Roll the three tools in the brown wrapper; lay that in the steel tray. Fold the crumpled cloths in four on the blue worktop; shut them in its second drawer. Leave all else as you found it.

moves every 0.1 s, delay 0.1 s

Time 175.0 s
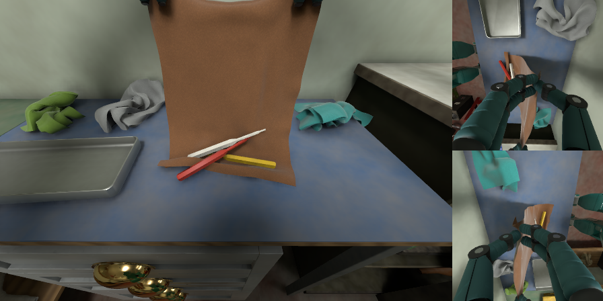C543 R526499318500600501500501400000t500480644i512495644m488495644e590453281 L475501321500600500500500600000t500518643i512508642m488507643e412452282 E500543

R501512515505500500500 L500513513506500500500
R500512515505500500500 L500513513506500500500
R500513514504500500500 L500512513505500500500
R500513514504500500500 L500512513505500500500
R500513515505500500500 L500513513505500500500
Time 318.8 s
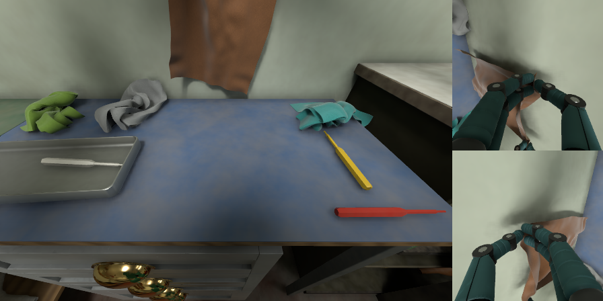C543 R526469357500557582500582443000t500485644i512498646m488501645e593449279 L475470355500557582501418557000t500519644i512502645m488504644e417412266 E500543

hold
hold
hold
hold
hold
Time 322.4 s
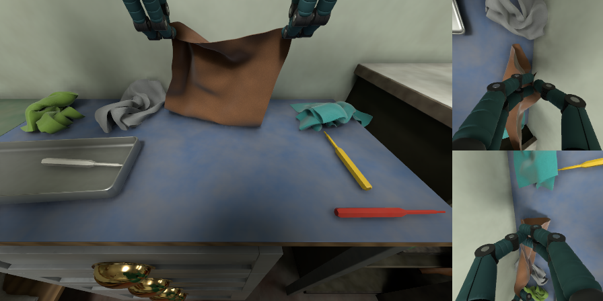C543 R527510325500588547500547412000t500490642i512495644m488497644e599462277 L474513330500585553501447585000t500519644i512502645m488504644e416422273 E500543

R500517484493500500500 L500516484493500500500
R500517483493500500500 L500517484493500500500e503503503
R500518483493500500500e501504500 L500517484493500500500
R500517484493500500500m500490495 L500516484493500500500
R500515484494500500500 L500516485493500500500
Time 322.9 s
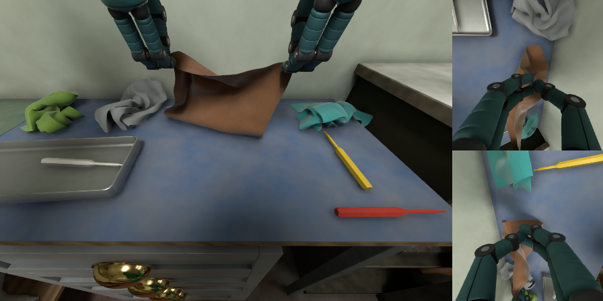C543 R527519315500594535499535406000t500490642i512495644m488497644e599466277 L474522321500591542501458591000t500519644i512502645m488504644e417424275 E500543

R500517483494500500500 L500517484493500500500
R500518483493500500500 L500517484493500500500
R500517483493500500500 L500517484493500500500
R500516483494500500500 L500516484493500500500
R500516482494500500500 L499517484493500500500
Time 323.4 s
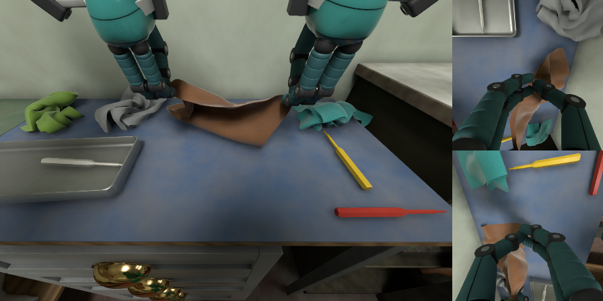C543 R527528306500597524499524403000t500490643i512495644m488497644e600470277 L474531312500595530501470595000t500516644i512505643m488505644e417429277 E500543

R500517482493500500500 L499516484493500500500
R500517483493500500500 L500516483493500500500
R500517483494500500500 L500516483492500500500
R500516483494500500500 L500516484492500500500e504507504
R500516482493500500500 L500516483492500500500e504508504
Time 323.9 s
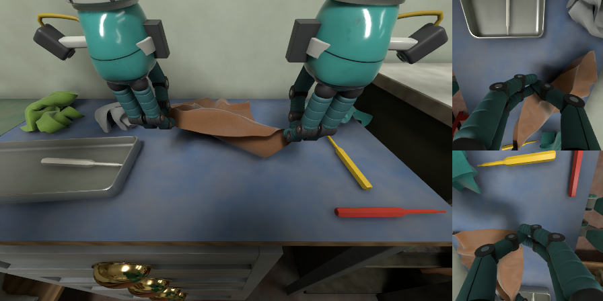C543 R527539295500599511499511401000t500490643i512495644m488496644e600476276 L473540302500599515501485599000t500516643i512507642m488505644e417434279 E500543

R500516482493499500500 L500515483493500500500
R500516482494500500500 L500516483493500500500
R500515482495500500500 L500515483492500500500
R500514481496500500500 L500514482493500500500
R500513480497500500500 L500512481496500500500
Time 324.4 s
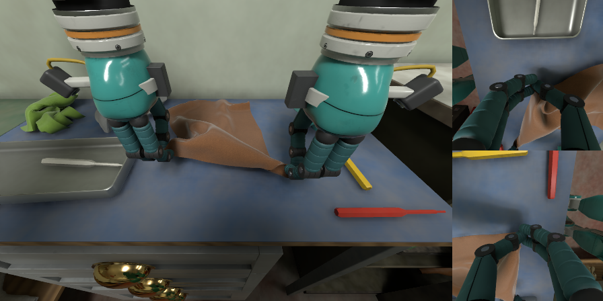C543 R527546286500600502500502400000t500490643i512495644m488496644e600481275 L473548293500600502501498600000t500516644i512507642m488505644e418439281 E500543

R500511479 L500511480
R500508483m500490494 L500508483
R500505488 L499505488
hold
R500501498 L500501499
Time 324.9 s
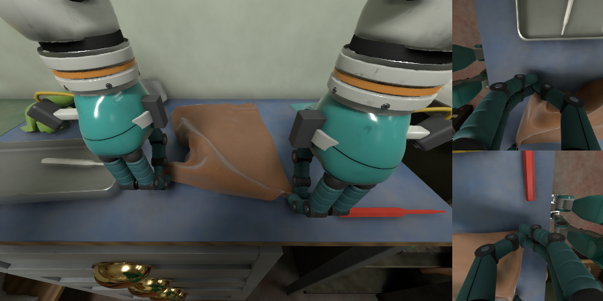C543 R527551277500600500500500400000t500490643i512495644m488496644e601485274 L473552284500600500501500600000t500516644i512507642m488505644e419442282 E500543

L500500500
hold
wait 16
R499499500499500500500 L500499498499500500500
R499498500498500500500 L499498497498500500500
R497497499497500500500 L497497495497500500500
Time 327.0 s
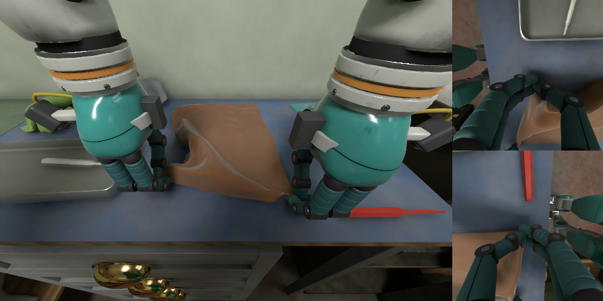C543 R526551277500600499500499400000t500490643i512495644m488496644e601485274 L473552284500600499501501600000t500516644i512507642m488505644e418442282 E500543

R496496499496500500500 L496497493496500500500e498495498
R495495499495500500500 L496496492496500500500e497495498
R496495500495500500500 L496496493496500500500
R496496499495500500500 L496496493495500500500
R497497498495500500500 L496496492495500500500
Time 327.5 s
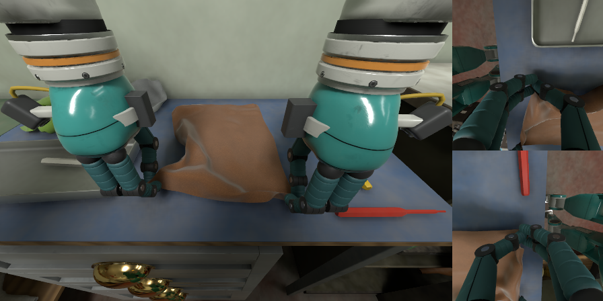C543 R524548277500599490500490401000t500490643i512495644m488496644e598484275 L471549280500600491501509600000t500516644i512507642m488505644e416441281 E500543

R497498497495500500500 L496497492496500500500
R498499497496500500500 L497498492496500500500
R498500497496500500500 L498500492495500500500
R499501496495500500500 L499501491495500500500
R499502495495500500500 L499502491495500500500
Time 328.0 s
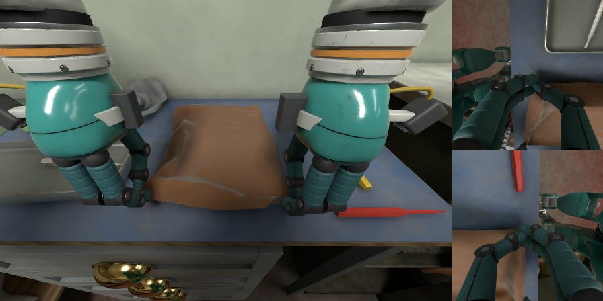C543 R523548275500598482500482402000t500490643i512495644m488496644e597485276 L470549275500599484501516599000t500516644i512507642m488505644e414441280 E500543

R500502495495500500500 L499503491495500500500
R500503494495500500500 L499504491495500500500
R499503494496500500500 L499504491495500501500
R499503495496500500500 L500503492495500500500
R500503495496500500500 L500503492495500500500
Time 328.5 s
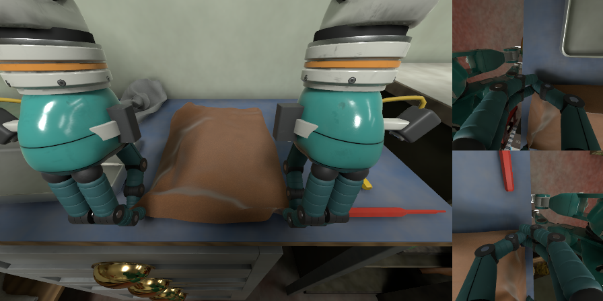C543 R523549272500597474500474403000t500490643i512495644m488496644e596487276 L469550270499597475501525597000t500516644i512507642m488505644e413444281 E500543

R500502496496500500500 L499503493496500500500
R500502497497500500500 L500502495497500500500
hold
R500500499 L500500499
hold
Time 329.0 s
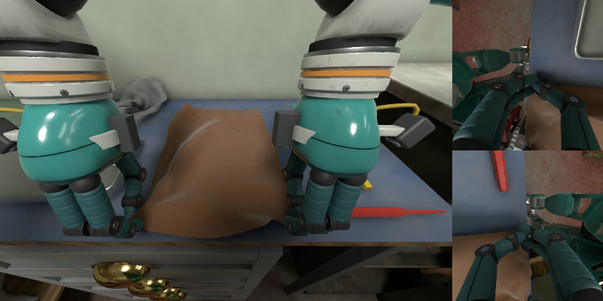C543 R523550270500595469500469405000t500490643i512495644m488496644e596488275 L469551268500595469500531595000t500516644i512507642m488505644e412447281 E500543

hold
R501496503502500500500 L499496503502500500500
R502491506504500500500 L499491507504500500500e500488497
R504484510506500500500 L498484511506500500500e499482494
R505479513508500500500 L498479514507500500500e496479492
R505477515509500500500 L498477516509501500500
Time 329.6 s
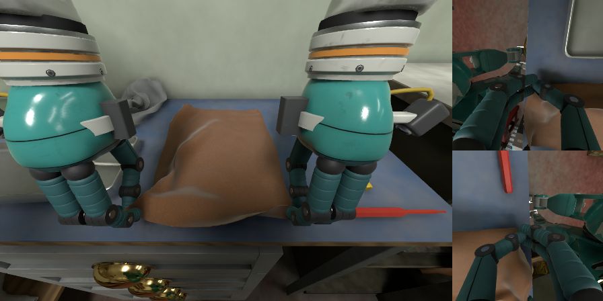C543 R524546272500597474500474403000t500490643i512495644m488496644e597485276 L469547270500597475500525597000t500516644i512507642m488505644e412442280 E500543

R504478516509500500500 L498478516509500500500
R503479517509500500500 L499479517509500500500
R503479517510500500500 L499479517510500500500
R502480518510500500500 L499479518510500500500
R501480519510500500500 L500479519510500500500
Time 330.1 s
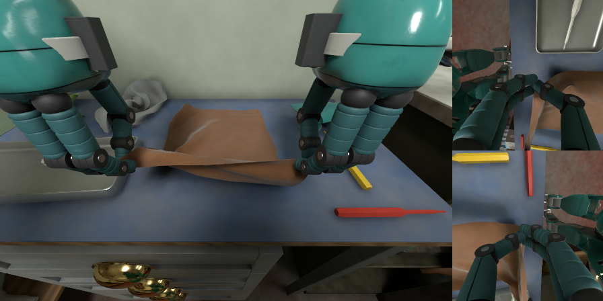C543 R526533283500600494500494400000t500490643i512495644m488496644e600474276 L468535281500600494501506600000t500516643i512507642m488505644e408430274 E500543

R501481519510500500500 L500480519510500500500e499483491
R501480519511500500500 L500480518510500500500
R501480518510500499500 L500480518510500501500
R501480519510500499500 L500480519510500501500
R501481519510500500500 L499480519511500500500
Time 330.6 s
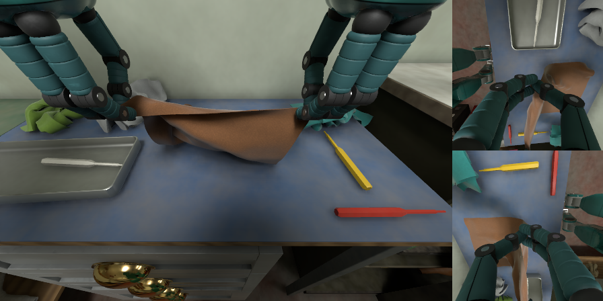C543 R526523292500599511500511401000t500490643i512495644m488496644e600468277 L468525290500599510501490599000t500516643i512508642m488505644e408424270 E500543

R501481519510500500500 L499480519511500500500
R501480519510500500500 L500480518510500500500
R501480519511500500500 L500481518510500500500
R501481519511500500500 L500481519510500500500e501490493
R501481519510500500500 L500480519510500500500
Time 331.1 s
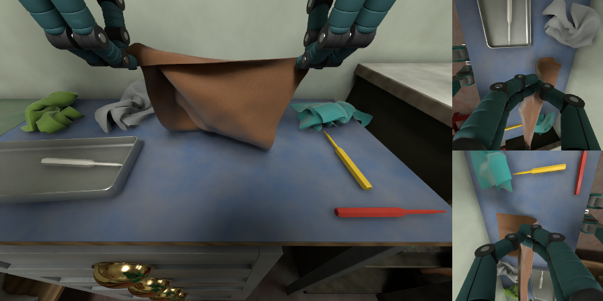C543 R526512304500595531500531405000t500490643i512495644m488496644e600461277 L468513302500595531501469595000t500516643i512508642m488505644e407418265 E500543

R501481519509501500500 L500480519510500500500
R501481520509501500500 L499481520509500500500
R501482520508500500500 L499482520508499500500
R501482521507500500500 L500482520507499500500
R501482521506500500500 L500482521506500500500
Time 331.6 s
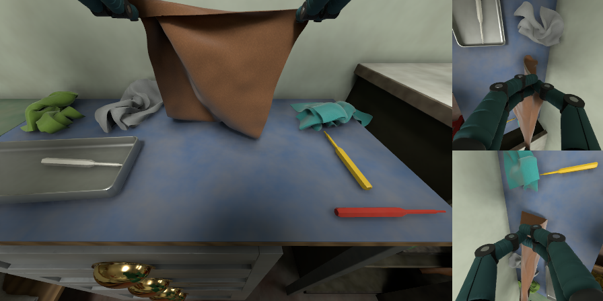C543 R527502314500589545500545411000t500490643i512495644m488496644e600457276 L468504312500589545501455589000t500516643i512508642m488505644e406415263 E500543

R501483521506500500500 L500482521506500500500
R501483521506500500500 L500482521506500500500
R500482521507500500500 L500482521506500500500e503494497
R500483521507500500500 L500482521506500500500
R501483521506500500500 L500482521507500500500
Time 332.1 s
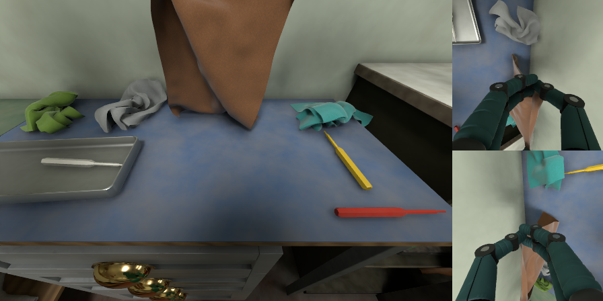C543 R527492325500584555500555416000t500490643i512495644m488496644e599454277 L468494324500584555501445584000t500516643i512508642m488505644e407413262 E500543

R501483522506500500500 L500483521507500500500
R500483522506500500500 L500483521506500500500
R500483521506500500500 L500482521506500500500
R501482521506500500500 L500482521506500500500
R501482521507501500500 L500482521506500500500
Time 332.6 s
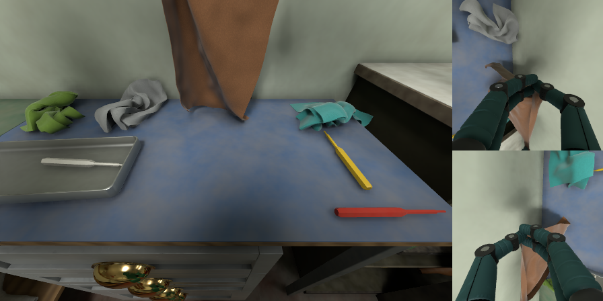C543 R527482338500576565500565424000t500490643i512495644m488496644e597450277 L469483337500576565501435576000t500516643i512508642m488505644e409412262 E500543

R501483521507500500500 L500483521506500500500
R501483522506500500500 L500483521506500500500
R500483521506500500500 L500484520506500500500
R500487517505500500500 L500487516505500500500
R500492511503500500500 L500491511504500500500
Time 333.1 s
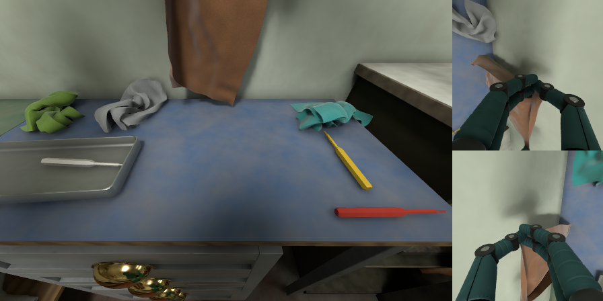C543 R527473348500569572500572431000t500490643i512495644m488496644e594448278 L469474347500569572501428569000t500516643i512508642m488505644e410412263 E500543

R501496506502500500500 L500495506e503497499
hold
hold
R500501500
hold
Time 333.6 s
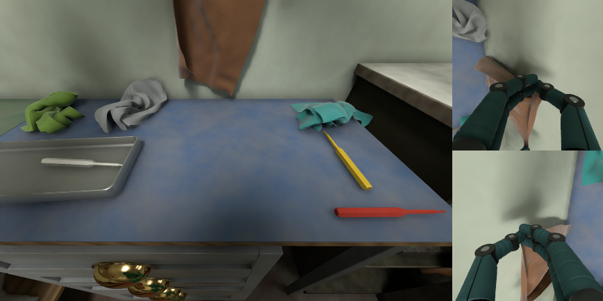C543 R527470352500567574500574433000t500490643i512495644m488496644e594448278 L469471350501567575501425567000t500516643i512508642m488505644e411411263 E500543

hold
hold
hold
hold
hold
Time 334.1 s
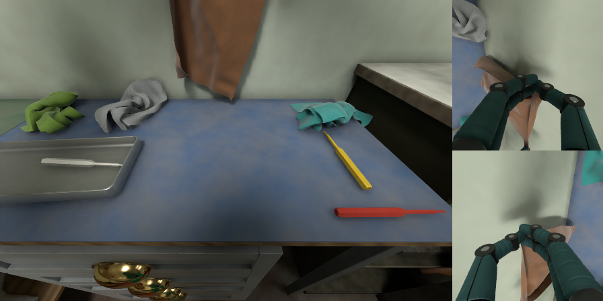C543 R527470352500567574500574433000t500490643i512495644m488496644e594448278 L469471350501567575501425567000t500516643i512508642m488505644e411411263 E500543

hold
hold
hold
hold
hold
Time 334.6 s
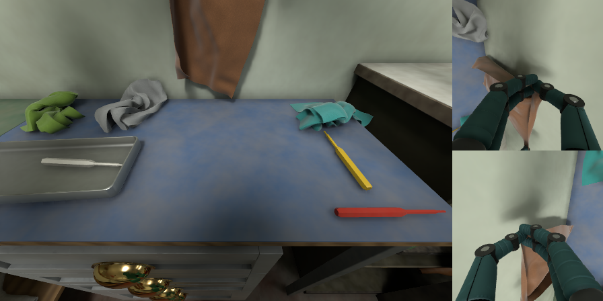C543 R527470352500567574500574433000t500490643i512495644m488496644e594448278 L469472350501567574501426567000t500516643i512508642m488505644e411411263 E500543

hold
hold
hold
hold
hold
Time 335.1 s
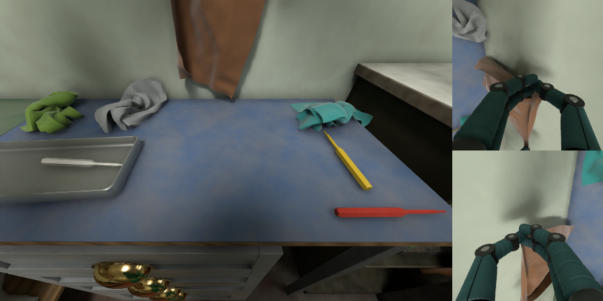C543 R527470352500567574500574433000t500490643i512495644m488496644e594448278 L469472350501567574501426567000t500516643i512508642m488505644e411411263 E500543

hold
hold
hold
hold
hold
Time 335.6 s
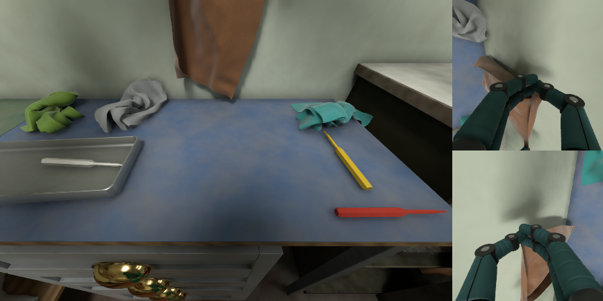C543 R527470352500567574500574433000t500490643i512495644m488496644e594448278 L469472350501567574501426567000t500516643i512508642m488505644e411411263 E500543

E499498
E499481
E499452
E500421
E500404
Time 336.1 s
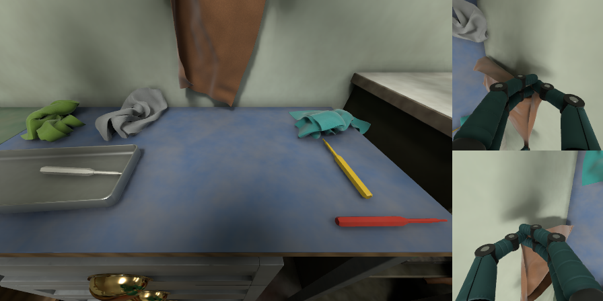C541 R527471351500567574500574433000t500490643i512495644m488496644e594448278 L469472350500567575501425567000t500516643i512508642m488505644e411412262 E500537

E500408
E500434
hold
hold
hold
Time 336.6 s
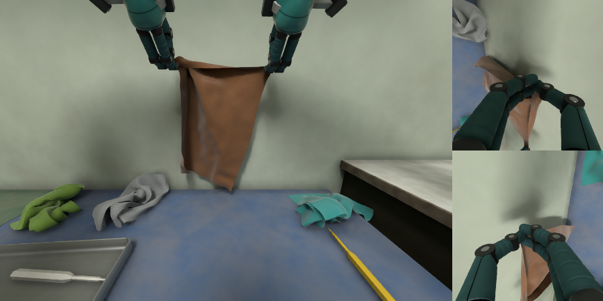C516 R527476347500567574501574433000t500490643i512495644m488496644e594453275 L469477346500567575501425567000t500516643i512508642m488505644e412417258 E500515

hold
hold
hold
hold
hold
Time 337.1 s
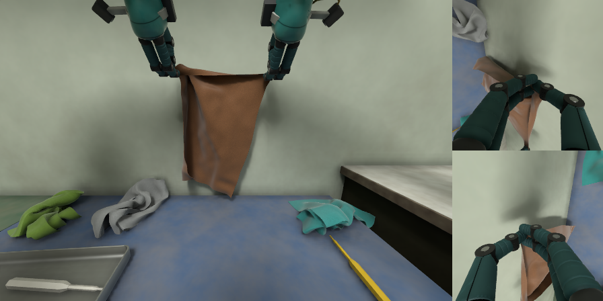C514 R527476347500567574501574433000t500490643i512495644m488496644e594454274 L469478345500567574501426567000t500516643i512508642m488505644e412417258 E500514

hold
hold
hold
hold
hold
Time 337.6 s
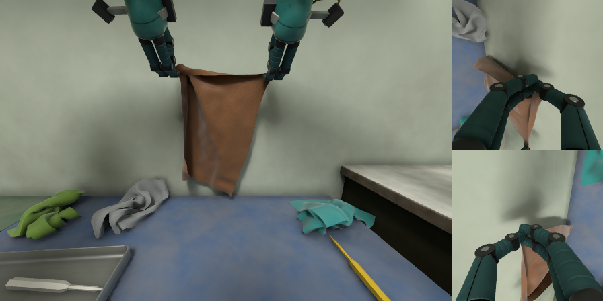C514 R527476347500567574501574433000t500490643i512495644m488496644e594454274 L469478345500567575501425567000t500516643i512508642m488505644e412417258 E500514

hold
hold
hold
hold
hold
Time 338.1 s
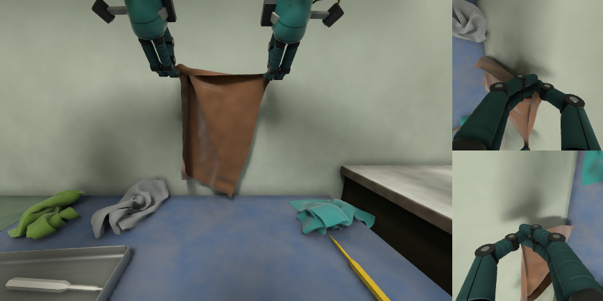C514 R527476347500567574501574433000t500490643i512495644m488496644e594454274 L469478345500567575501426567000t500516643i512508642m488505644e412417258 E500514

hold
R501500495 L500501496
R501499490499500500500 L500502490499500500500
R500499484498500500500 L500502484498500500500
R500498479497501500500 L500502479497500500500
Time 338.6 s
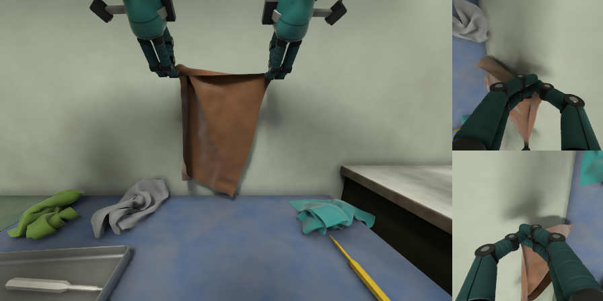C514 R528476344500568574501574432000t500490643i512495644m488496644e595453274 L469478343500567574501426567000t500516643i512508642m488505644e411417257 E500514

R500498477497501500500 L500503477497500500500
R500498477497500500500e506492495 L500504476497499500500
R501499477497500500500 L501504477497499500500
R501499477497500500500 L501503477497500500500
R500499476497500500500 L501503477497500500500
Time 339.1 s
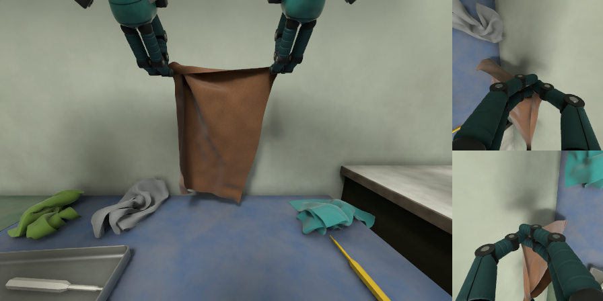C514 R528476332500571570500570429000t500490643i512495644m488496644e598450271 L470480330500571570500430571000t500516643i512508642m488505644e408415253 E500514

R500499476497500500500 L501503477497500500500e498494492
R500498477497500500500 L501504477496500500500
R501498477496500500500 L501504476496500500500
R501499477496500500500 L501503477497500500500
R500499477497500500500 L500503477497500500500
